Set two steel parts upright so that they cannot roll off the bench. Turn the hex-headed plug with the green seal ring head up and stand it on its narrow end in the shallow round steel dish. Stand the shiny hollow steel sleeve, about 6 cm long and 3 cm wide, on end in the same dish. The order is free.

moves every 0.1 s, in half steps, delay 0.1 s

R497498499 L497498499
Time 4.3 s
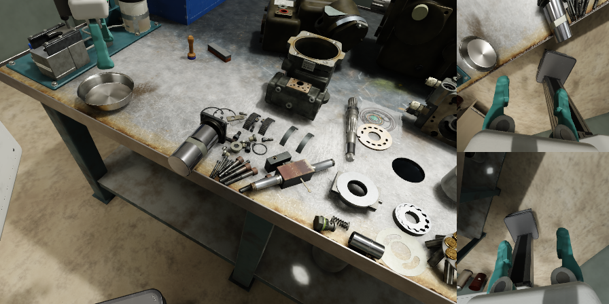C550 R527555217500600500526500404072e462458215 L450568360500600500526500404072e423457316

L501500497
L512502496496494497500
L530508492492488493500
L549512487487478488500
L571518480483470484500
L593522472475462481500
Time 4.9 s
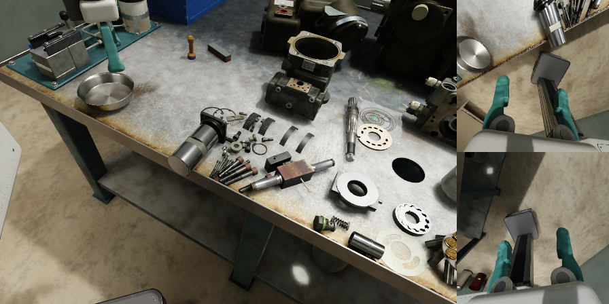C550 R526555217500600500526500404072e462458215 L457570358505600494536493407072e426458321

L614528464468452476500e542528553
L632530455461444475500e553536556
L646532447453436477500e560544557
L655532439445430480500e564556557
L661534433440424483500e567566554
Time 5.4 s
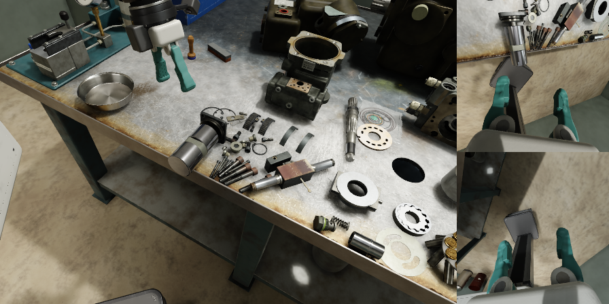C550 R526555217500600500526500404072e462458215 L488578348529591472568459439072e439468334

L663534428433420486500e571574549
L660536427428418491500e574584541
L651540427425416497500e574590532
L638548431424416504500e571596521
L623554437421416508500e568600511
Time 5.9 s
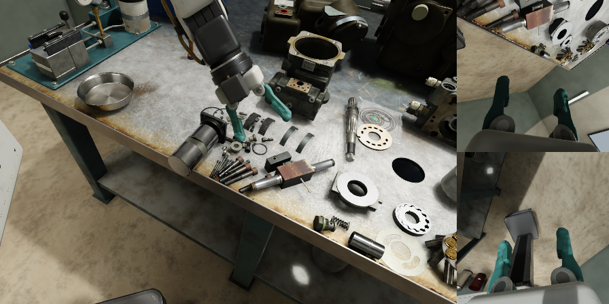C550 R526555217500600500526500404072e461458215 L526588331560567455580444522072e458488343

L604560444426420512500e561598501
L584564449429424515500e555596493
L564570454435428517500e546592488
L547572463442434518500e535582485
L531568469448442517500e530576480
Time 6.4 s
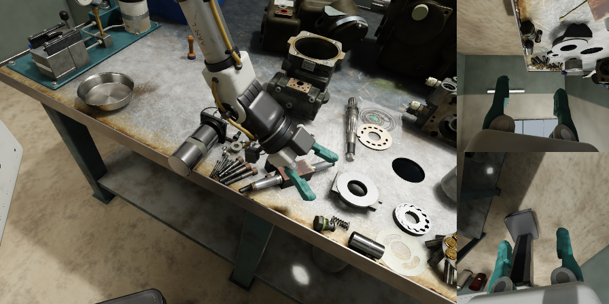C550 R526555217500600500526500404072e461458215 L548604318578551465548487587072e470511341

L519560475456452515500e523562479
L510550479466462512500e519550479
L504536487477472512500
L500522491487484506500
L498508496495492503500
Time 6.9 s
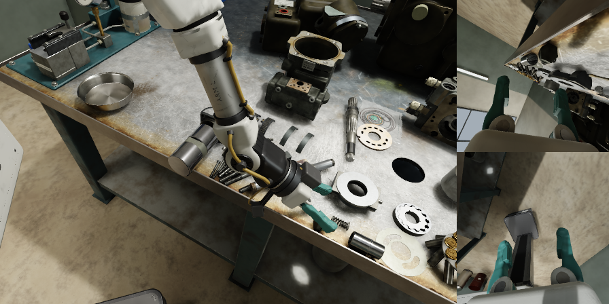C550 R526555217500600500526500404072e461458215 L553617313582552476516520597072e474521337

hold
hold
hold
L498498501
L500502500500500500475
L508520503500502500500
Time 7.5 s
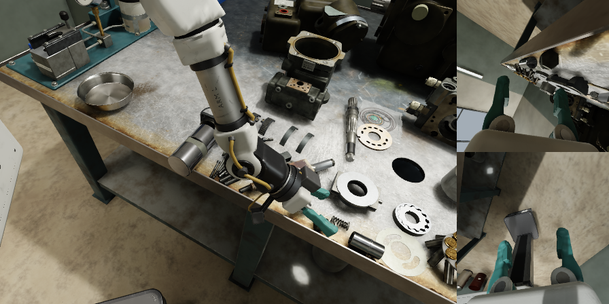C550 R526555217500600500526500404072e461458215 L553617313582552477514521597072e474522337

L517540503500504500500
L517546503500504500500
L509540500
L502530499
L497524499
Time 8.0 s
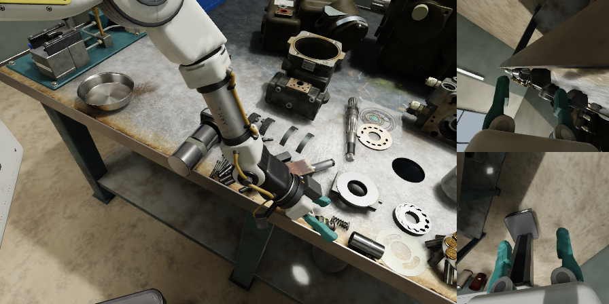C550 R527555217500600500526500404072e461458215 L556627313582552475516521596070e474533336

L498518501
L498514501
hold
hold
hold
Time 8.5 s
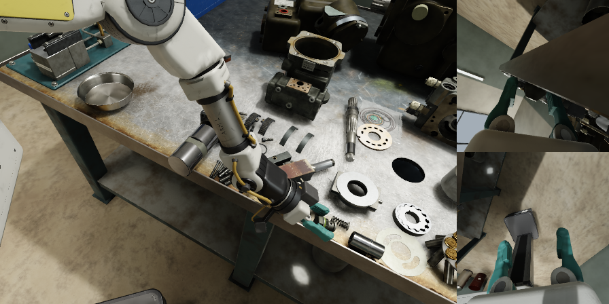C550 R526555217500600500526500404072e461458215 L556630313582552475516521596047e474536335

L498500501500500500460
L498500501500500500460
L497500499500500500460
L499500498500500500460
L500502504
hold
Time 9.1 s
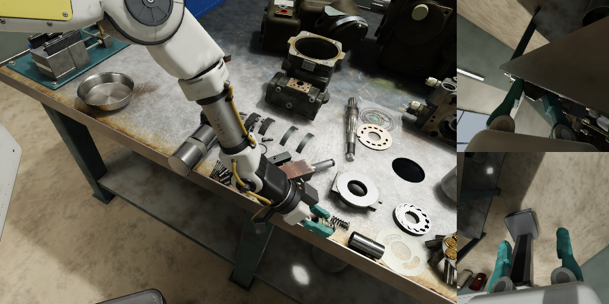C550 R526555217500600500526500404072e461458215 L556630313582552475516521596025e474536335

L499490503
L496468502
R497498499 L488438508506502499500
L470414520513506503500
L452402533520508504500
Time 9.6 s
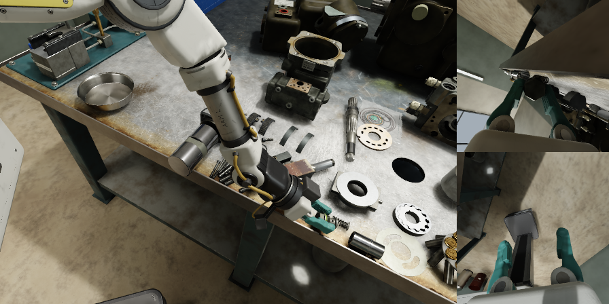C550 R527555217500600500526500404072e461458215 L554623314581553476516519597025e474524337

L439404544526510507500
L429416551529514508500
L420428560534516510500
L413442563534518510500
L410456565537518511500
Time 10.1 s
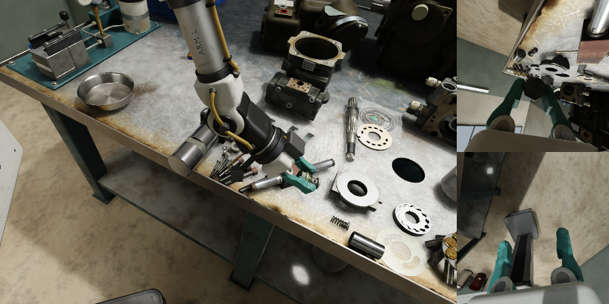C550 R526555217500600500526500404072e461458215 L538603326576563482526497597025e466496339

L410470565536518513500
L410482567536520513500
L409490568536522513500
L408496566536522513500
L406498567535522516500
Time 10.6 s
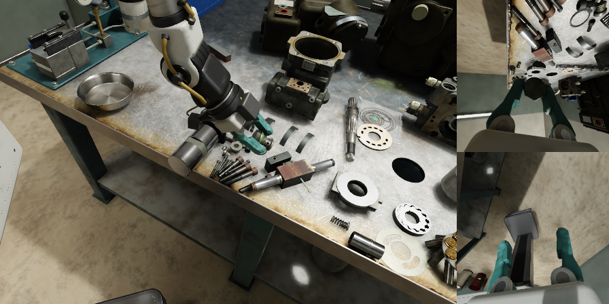C550 R526555217500600500526500404072e461458215 L517597342566574491542473587025e458484338

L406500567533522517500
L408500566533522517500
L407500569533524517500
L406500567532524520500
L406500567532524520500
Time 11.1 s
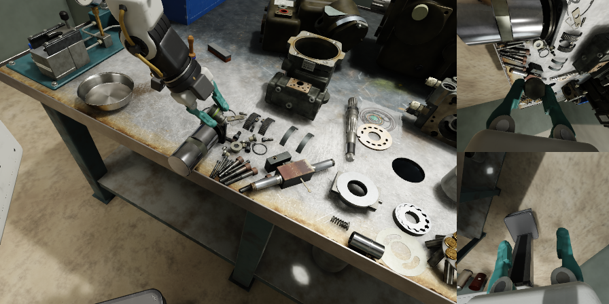C550 R526555217500600500526500404072e461458215 L495597359555584501562458567025e453479338

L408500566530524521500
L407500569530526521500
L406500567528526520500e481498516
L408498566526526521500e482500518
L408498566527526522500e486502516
